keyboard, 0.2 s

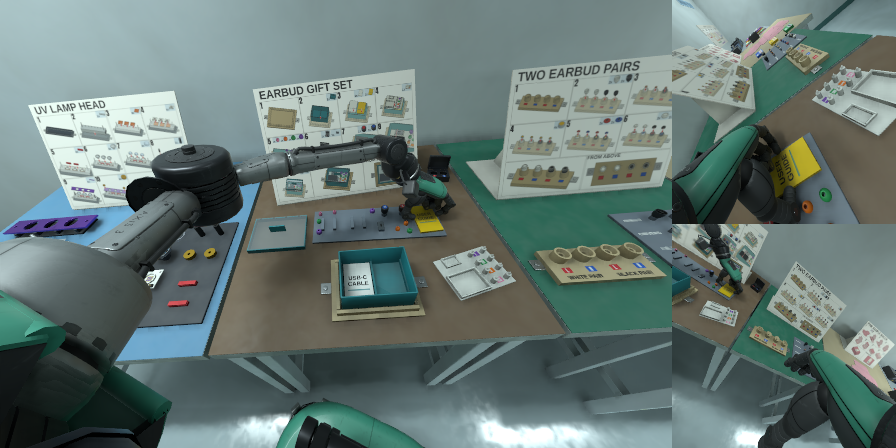R 471 189 -41, 0 100 0, 15 0 99, 96, tips 15 -12 123, 21 106 124, 4 106 125, -13 107 122, -28 104 102. L 194 418 404, 2 100 -1, -100 2 -8, 31, tips 15 -15 109, 16 -78 109, 6 -44 70, -10 -40 61, -21 -40 55. Base. Camera 424, -6 72 69, 100 8 0

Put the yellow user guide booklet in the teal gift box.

L> x15 middle 0 0 -2 ring 0 -1 -1 little 0 -1 -2
